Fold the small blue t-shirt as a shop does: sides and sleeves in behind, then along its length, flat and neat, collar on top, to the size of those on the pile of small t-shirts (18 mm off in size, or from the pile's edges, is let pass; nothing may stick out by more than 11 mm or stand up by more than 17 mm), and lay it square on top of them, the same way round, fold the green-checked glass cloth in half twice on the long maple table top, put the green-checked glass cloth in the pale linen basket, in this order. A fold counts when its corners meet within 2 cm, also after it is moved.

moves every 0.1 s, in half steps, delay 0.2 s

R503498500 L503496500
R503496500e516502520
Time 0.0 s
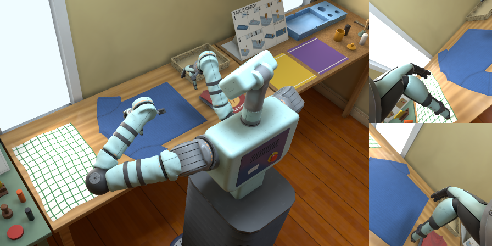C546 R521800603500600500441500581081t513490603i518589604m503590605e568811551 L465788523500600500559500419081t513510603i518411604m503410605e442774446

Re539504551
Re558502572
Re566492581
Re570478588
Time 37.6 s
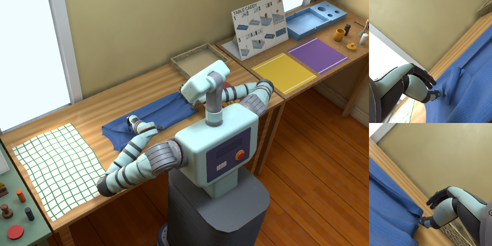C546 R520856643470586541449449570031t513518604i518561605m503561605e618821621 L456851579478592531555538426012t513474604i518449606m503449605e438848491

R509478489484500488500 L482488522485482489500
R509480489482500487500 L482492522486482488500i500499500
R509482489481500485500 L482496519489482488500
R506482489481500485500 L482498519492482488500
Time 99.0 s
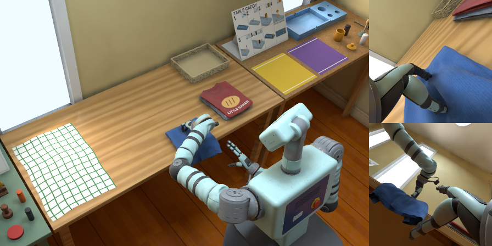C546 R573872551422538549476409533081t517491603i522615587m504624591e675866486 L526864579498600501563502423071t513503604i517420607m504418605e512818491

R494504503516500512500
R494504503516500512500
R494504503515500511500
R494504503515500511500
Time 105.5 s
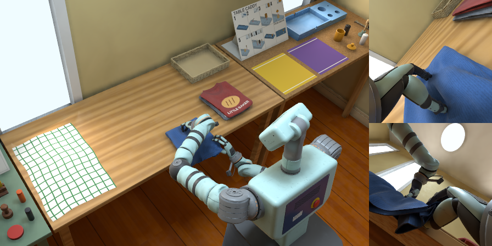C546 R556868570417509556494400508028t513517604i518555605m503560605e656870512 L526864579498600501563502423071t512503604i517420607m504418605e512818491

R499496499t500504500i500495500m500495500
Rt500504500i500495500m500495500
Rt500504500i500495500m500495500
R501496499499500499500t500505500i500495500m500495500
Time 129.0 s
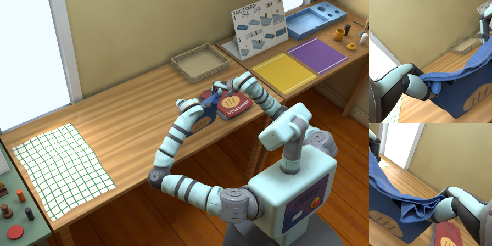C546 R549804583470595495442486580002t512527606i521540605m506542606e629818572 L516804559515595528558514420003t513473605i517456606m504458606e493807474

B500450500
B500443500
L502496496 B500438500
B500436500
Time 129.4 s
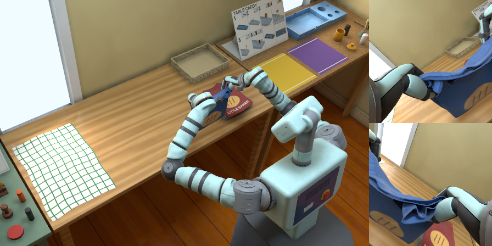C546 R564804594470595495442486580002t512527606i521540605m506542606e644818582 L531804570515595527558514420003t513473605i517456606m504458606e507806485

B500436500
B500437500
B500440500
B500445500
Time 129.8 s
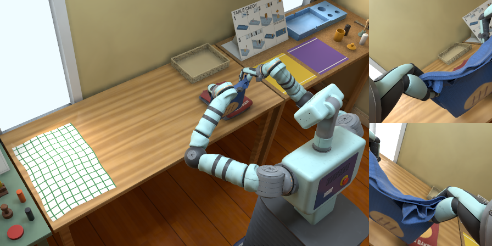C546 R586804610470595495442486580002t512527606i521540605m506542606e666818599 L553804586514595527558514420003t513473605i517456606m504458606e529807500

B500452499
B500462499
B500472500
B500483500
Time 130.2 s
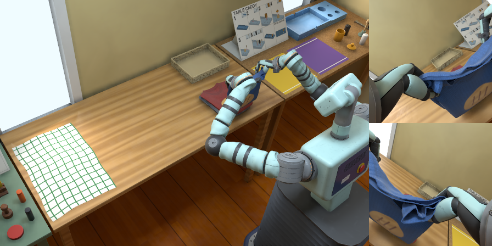C546 R607804625469595495442486580002t512527606i521540605m506542606e686818613 L574804601514595527558514420003t513473605i517456606m504458606e549806515

hold
hold
hold
hold
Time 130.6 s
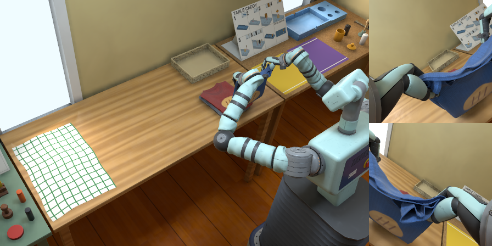C546 R614804630469595495442486580002t512527606i521540605m506542606e692818618 L581804606514595527558514420003t513473605i517456606m504458606e556807520

hold
hold
hold
hold
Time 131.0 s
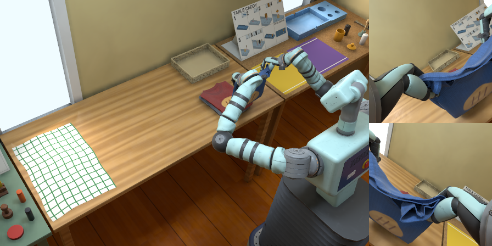C546 R613804629470595495442486580002t512527606i521540605m506542606e692818618 L580804605515595527558514420003t513473605i517456606m504458606e556806520

hold
hold
hold
hold
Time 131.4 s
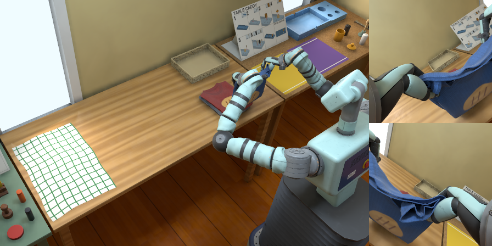C546 R613804629470595495442486580002t512527606i521540605m506542606e692818618 L580804605515595527558514420003t513473605i517456606m504458606e556806520

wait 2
R501498499499500499500 L501498499499500499500
R500502500 L501502499
R497504503497498497500 L500504500497498497500
R496506504494496497500 L499506501494496497500
R494508505493496495500 L497508503493496495500
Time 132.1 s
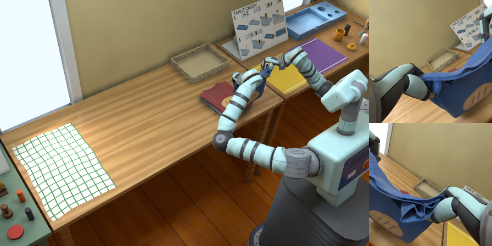C546 R613805630470595494442487581002t512527606i521540605m506542606e692818618 L580805605515595526558513420003t513473605i517456606m504458606e556807520

R494510505492496494500 L497510503493496493500
R495510507492496494500 L497510503493496493500
R494510508493498495500 L496510504492498494500
R494510508495498494500 L496510504492498494500
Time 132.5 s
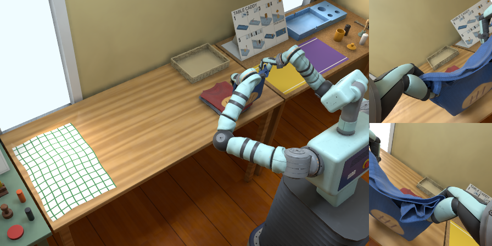C546 R611807631474596488439493579002t512527606i521540605m506542606e691818618 L579807606518596522561507421003t513473605i517456606m504458606e556806521

R495510507493498493500 L496510504492498494500
R494510505492498494500 L495510507492498494500
R494510505492500494500 L495508507492498494500
R495508507492500494500 L495508507492500494500
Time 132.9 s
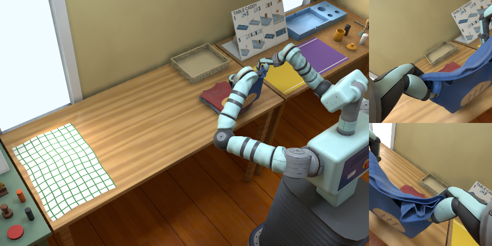C546 R610810633479596482438501578002t512527606i521540605m506542606e690817617 L578810607523596516562499422003t513473605i517456606m504458606e557806522

R495508507492500494500 L494508508493500493500
R494508508492500494500 L493508507493500493500
R494508508493500493500 L493508507492500494500
R491506508493500493500 L493508510492500494500
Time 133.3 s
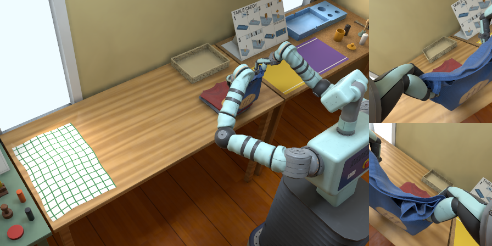C546 R608813635484596476438509578002t512526606i521540605m506542606e688815617 L577813609527596510562491422003t513473605i517456606m504458606e558805524

R493506510492500494500 L493508510492500494500
R491508511492500494500 L491506511492500494500
R491508511492500494500 L490506512493500493500
R491506511493500493500 L490508512493500493500
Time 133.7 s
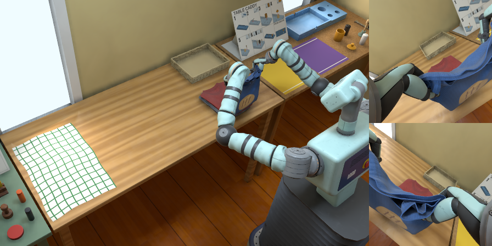C546 R607816637489595470438517577002t512526606i521540605m506542606e685813617 L575816612532595504561482423003t513473605i517456606m504458606e560805527

R490506512493500493500 L490506512492500494500
R490506512492500494500 L490506512493500495500
R490506512492500494500 L491506511493500495500
R491504511495500494500 L491504511493498495500
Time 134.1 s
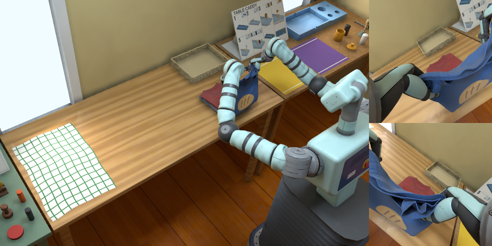C546 R604818640494593464439526575002t512526606i521540605m506542606e681809616 L572818615537593498560474424003t513473605i517456606m504458606e563803530

R494502508496500496500 L493504510495498494500
R497502506496502498500 L494502505496500496500
R497500503499502499500 L497498503
R500498500499500499500 L500498500
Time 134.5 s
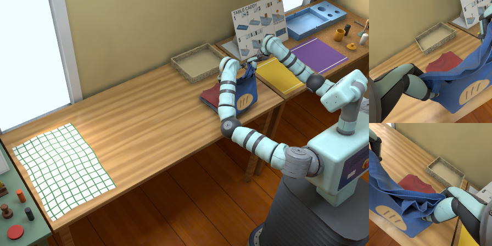C546 R602820643498591458441533574002t512526606i521540605m506542606e677805614 L570820618541591493559467426003t513473605i517456606m504458606e565801534

L501498499500500500500
hold
hold
hold
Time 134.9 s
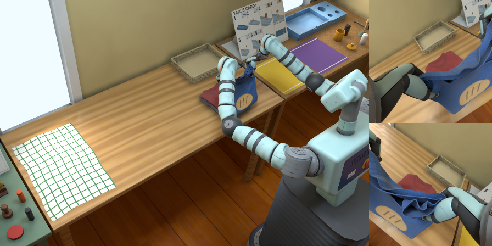C546 R601820644499590457441534573002t512526606i521540605m506542606e675804614 L569820618542590492559466427003t513473605i517456606m504458606e566801535

hold
L502496496
hold
hold
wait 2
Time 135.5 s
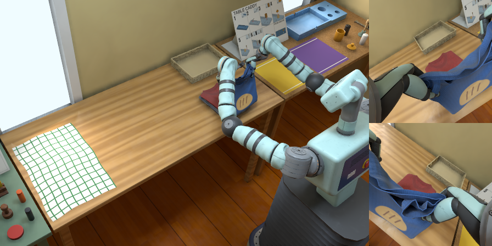C546 R601820644499590457441534573002t512526606i521540605m506542606e675804614 L569820618542590492559466427003t513473605i517456606m504458606e566801535

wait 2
R504496496 L504496496 B501500500
R506496492 L505496493 B503500500
R506498492 L506496492 B504500500
R506498492 L506498492 B504500500
R509496489 L507498490 B505500500
R512494486 L509494486 B506500500
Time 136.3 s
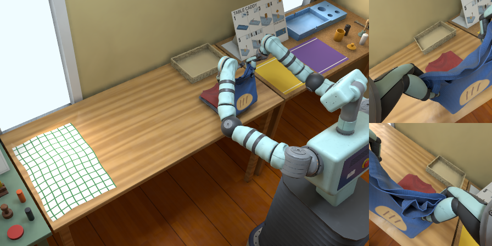C546 R601820644499590457441534573002t512526606i521540605m506542606e675805615 L570820618542590492559466426003t513473605i517456606m504458606e565801535

R512496486 L511496485 B507500500
R511498485 L511498485 B508500500
R512498484 L512498484 B509500500
R513496482 L513496482 B510500500
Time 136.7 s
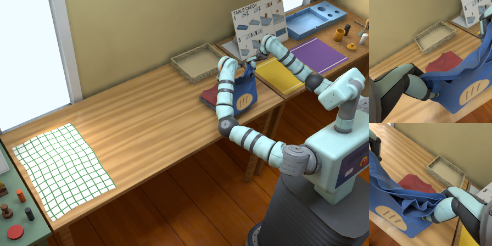C546 R601820644499590457441534573002t512526606i521540605m506542606e676807618 L570820618542590492559466426003t513473605i517456606m504458606e562802535

R515496481 L513496482499500499500 B510500500
R515496481 L515496481 B511500500
R516496479e506514500 L515496478 B512500500
R518496478e507514499 L515496478 B512500500
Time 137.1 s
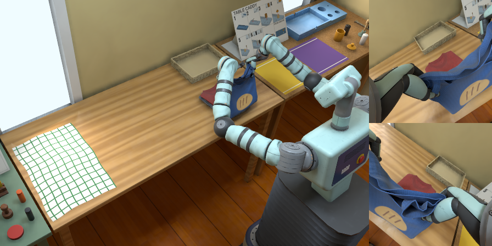C546 R601820644499590457441534574002t512526606i521540605m506542606e676810622 L569820618542590492559466427003t513473605i517456606m504458606e558803536

R518498478 L517496477 B513500500
R519496477 L518496475e496510490 B514500500
R518496475 L518498475 B514500500
R518496475 L519496477 B514500500
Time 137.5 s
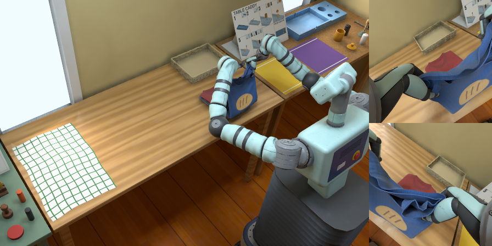C546 R601820644499590457441534574002t512526606i521540605m506542606e676813627 L570820618542590492559466427003t513473605i517456606m504458606e552804537

R521496473 L519496474 B515500500
R521496473 L520496471 B516500500
R521496473 L521498473 B516500500
R521496473 L519498474 B516500500
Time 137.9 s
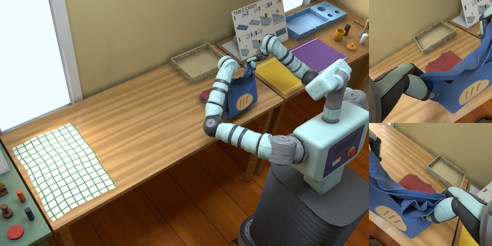C546 R601820643499590457441534574002t512526606i521540605m506542606e677814634 L570820618542590492559466427003t513473605i517456606m504458606e546805539

R521496473e514508503 L521496473 B517500500
R521496473e513508502 L522494471 B517500500
R521496473e515504505 L521496473 B517500500
R522496471 L521496470 B517500500
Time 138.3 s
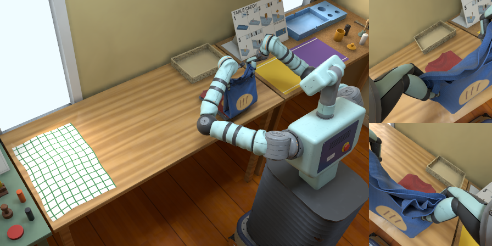C546 R601820643499590457441534574002t512526606i521540605m506542606e677815641 L570820618542590492559466427003t513473605i517456606m504458606e539805541

R522498471 L521498470 B517500500
R522496471 L521496473e496504490 B517500500
R522496471 L522496471 B517500501
R520496471 L522498471 B516500501
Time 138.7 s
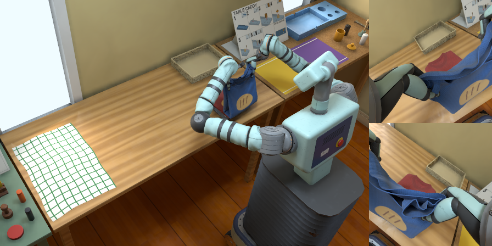C546 R601820644499590457441534574002t512526606i521540605m506542606e677815649 L570820618542590492559466427003t513473605i517456606m504458606e533804544

R520496471 L521498473 B516500500
R521496473e510502502 L521496473 B517500500
R519496474 L519496474 B516500500
R518498475 L518496475 B515500500
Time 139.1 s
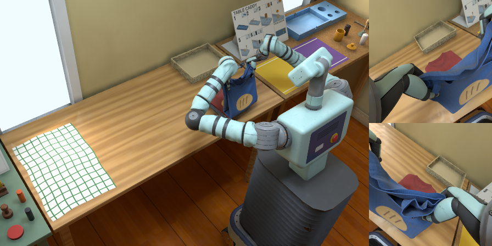C546 R601820643499590457441534573002t512526606i521540605m506542606e677813656 L570820618542590492559466427003t513473605i517456606m504458606e527803547

R521496473 L519496474 B515500500
R521496473 L521496473e498500491 B515500500
R518496475 L518496475e497502494 B515500500
R518496478 L517496477e497500494 B514500500
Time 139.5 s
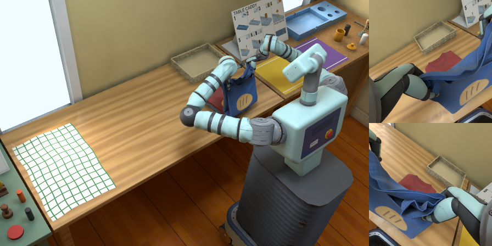C546 R601820643499590457441534573002t512526606i521540605m506542606e676812663 L569820618542590492559466427003t513473605i517456606m504458606e522801550

R516498479 L515498478 B513500500
R515496478 L516496479 B512500500
R516496479 L518496478 B512500500
R515496481e503502500 L515496478 B511500500
